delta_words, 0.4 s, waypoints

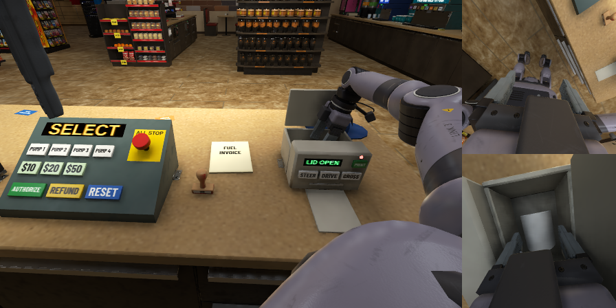R 280 381 643, -28 96 6, 5 -5 100, 76. L -176 61 133, 0 100 0, 74 0 67, 94. Camera 463, 0 55 83, 100 0 0

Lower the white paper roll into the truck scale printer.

R right 1 up 94 near 21 tipaway 0 L right 0
